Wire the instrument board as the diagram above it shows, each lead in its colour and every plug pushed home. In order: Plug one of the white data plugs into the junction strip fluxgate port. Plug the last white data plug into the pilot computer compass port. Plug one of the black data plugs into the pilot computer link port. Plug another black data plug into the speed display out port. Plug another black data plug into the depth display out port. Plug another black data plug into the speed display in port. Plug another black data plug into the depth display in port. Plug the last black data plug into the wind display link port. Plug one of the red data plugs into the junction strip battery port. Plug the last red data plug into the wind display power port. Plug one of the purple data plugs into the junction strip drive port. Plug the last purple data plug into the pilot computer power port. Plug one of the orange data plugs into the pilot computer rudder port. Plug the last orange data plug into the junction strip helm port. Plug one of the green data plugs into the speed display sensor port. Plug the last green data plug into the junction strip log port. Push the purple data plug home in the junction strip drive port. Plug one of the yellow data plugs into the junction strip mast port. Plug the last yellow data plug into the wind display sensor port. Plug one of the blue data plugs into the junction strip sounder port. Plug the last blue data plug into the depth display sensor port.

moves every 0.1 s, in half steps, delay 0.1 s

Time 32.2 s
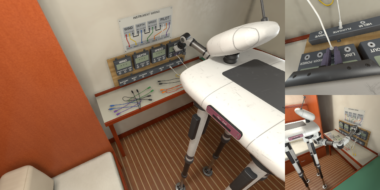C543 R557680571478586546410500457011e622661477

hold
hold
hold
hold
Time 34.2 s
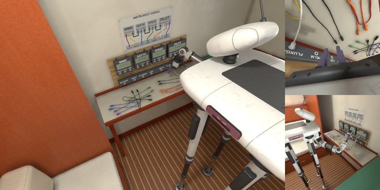C543 R534701531450586506488500401025e628681471

R429562504500464500500
R447554504500480500500e457516522
R464544501500492500500e478512510
R483524499
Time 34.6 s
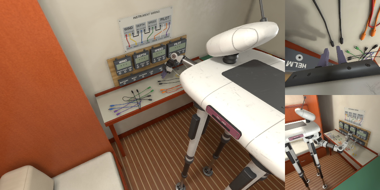C543 R520713532450587495510500400025e616686478

hold
hold
hold
hold
R488516501
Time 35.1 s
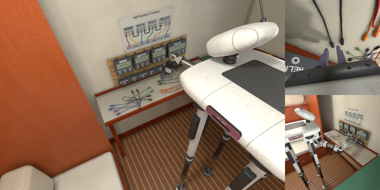C543 R519715532450587495510500401025e615687478

R478530501
R474534499
R480530500
R483528499
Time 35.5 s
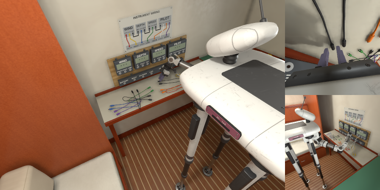C543 R515721532450587495510500401025e612690479

R487524499
R494514499
hold
hold
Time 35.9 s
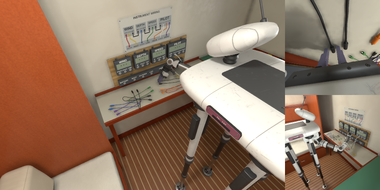C543 R513724532450586495510500401025e610692479

R500504500500500500475
hold
hold
hold
hold
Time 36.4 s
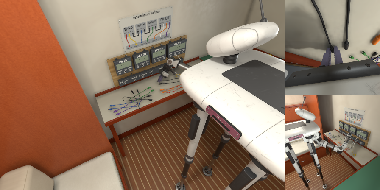C543 R513724532450586496510501400012e611692479

hold
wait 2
R499480497
R499454497498502499500e503470508
R508428497500506500500
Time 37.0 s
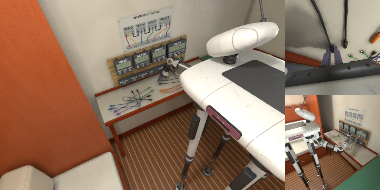C543 R513722532450586495510500400011e610692479

R521418492500514500500
R544418485500534500500
R565422480500552500500e571464467
R583426488500562500500
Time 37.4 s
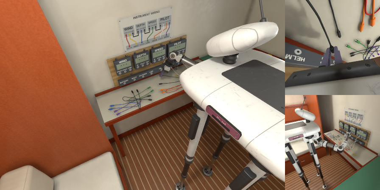C543 R519705530450587505492500400011e616684478

R592432501498566499500
R597444523498566499500
R596450545500566500500e543462469
R585450564500568500500e525454485
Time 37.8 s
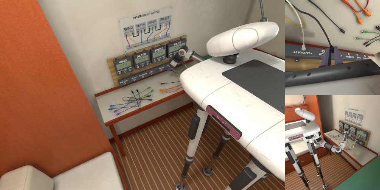C543 R539692531458587527447500415011e631677469

R571450580500568500500e504448502
R546456590500562500500e482444520
R523464592501550498500
R498482579501530498500
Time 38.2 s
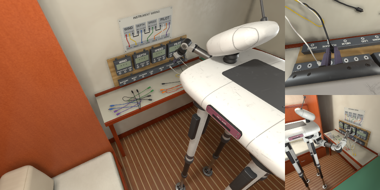C543 R552682548474587543414499448011e632667469

R485494561
R485502533502504501500
hold
R498500499500500500500
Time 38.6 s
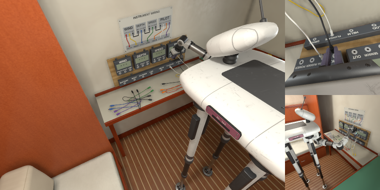C543 R550680559478586545410500457011e625663475

R500500500
hold
hold
hold
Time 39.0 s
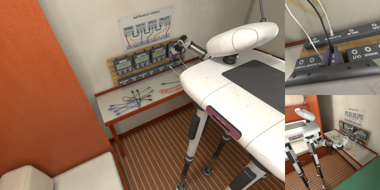C543 R550680559478587545410500457011e624663475

R499500502
R493500510
R489498519502498501500
R488498521
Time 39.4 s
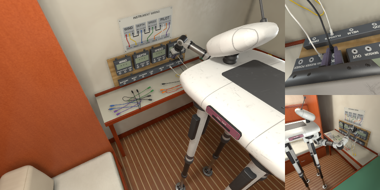C543 R549680560478587545410500457011e624663476

R491500520
R492500518
R492502516e488494507
R491504514e491492505
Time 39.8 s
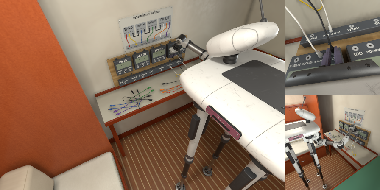C543 R547680564478586545410500456011e620662478

R491504515
R489506519
R488508521
hold
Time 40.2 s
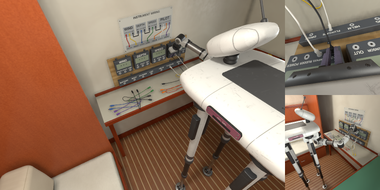C543 R546680566478587545410500456011e618661479

hold
R493506514
R496504509
R497502505
